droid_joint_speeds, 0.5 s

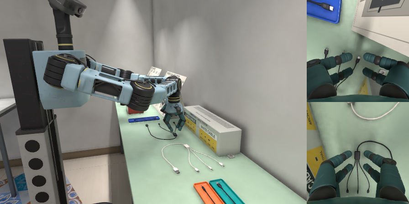R joints 69 12 -76 69 -114 91 56, 534 -44 47, 1 -3 -100, -100 3 -1, 26, tips 19 -21 131, 19 21 131, -19 21 131, -19 -21 131. L joints 65 21 -66 60 -117 90 50, 583 160 33, -1 0 -100, 96 27 0, 20, tips 19 18 109, 19 -18 109, -19 -18 109, -19 18 109. Torso joints 662. Base. Camera 235 -965 430, 20 95 -25, 98 -21 -3

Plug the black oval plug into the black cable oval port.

[-0.23, 0.09, 0.20, 0.42, -0.06, -0.41, 0.63, 0.77, 0.000, 0.000, 0.000, 0.000, 0.000, 0.000, 0.000, 0.000, 0.000, 0.000, 0.000, 0.000, 0.00, -0.01, -0.03, -0.04, 0.00, -0.04, -0.17, 0.82, 0.000, 0.000, 0.000, 0.000, 0.000, 0.000, 0.000, 0.000, 0.000, 0.000, 0.000, 0.000, 0.000, 0.000, 0.000, 0.000]
